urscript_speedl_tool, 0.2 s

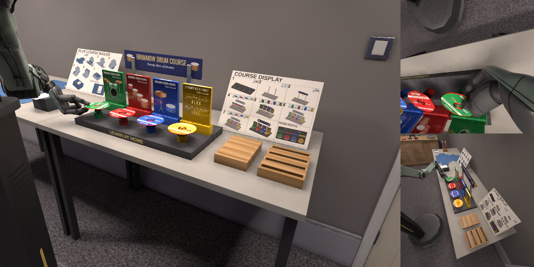R -527 401 1151, 97 11 21, -11 99 -2, 0, tips 19 46 148, 31 61 150, 8 63 149, -13 52 67. Base. Camera 485, 2 41 91, 100 -4 0

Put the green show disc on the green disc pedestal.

speedl(in_tool([0.001, 0.001, -0.004, 0.00, 0.00, 0.00]), a=5)
rq_move(254)
set_thumb([-0.003, -0.040, 0.014])
set_index([0.008, 0.023, 0.011])
set_middle([0.002, 0.022, 0.010])
set_ring([0.000, 0.000, 0.000])
set_base([0.000, 0.000, 0.00])
